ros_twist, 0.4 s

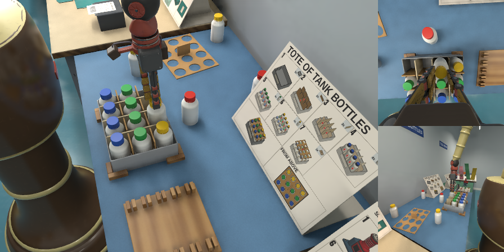R 446 -214 169, 1 -2 -100, -2 -100 2, 32. Base. Camera 322 -855 777, 22 63 -75, 94 -34 0

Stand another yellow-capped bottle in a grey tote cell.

twist: {linear: {x: -0.001, y: 0.000, z: -0.024}, angular: {x: 0.00, y: 0.00, z: 0.00}}
gripper: {position: 0.024}
cmd_vel: {linear: {x: 0.000, y: 0.000}, angular: {z: 0.000}}
